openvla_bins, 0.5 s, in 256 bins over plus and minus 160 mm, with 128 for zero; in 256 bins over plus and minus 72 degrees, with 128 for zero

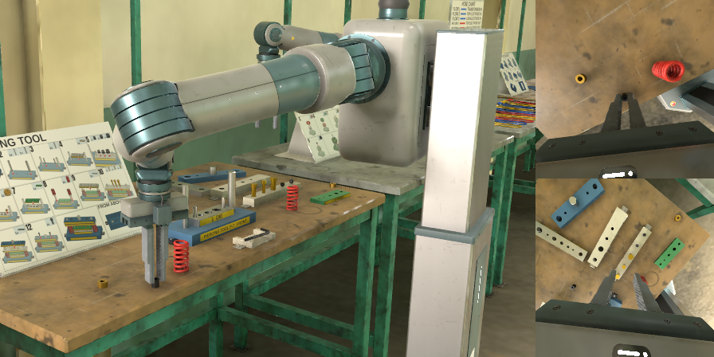R -3 -161 2064, -3 97 24, 98 7 -17, 41. L -231 199 1443, -3 97 24, 82 -11 55, 14. Base. Camera 579, 3 -97 -24

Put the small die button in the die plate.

128 128 128 128 128 128 82 132 65 129 128 132 129 0 128 128 128
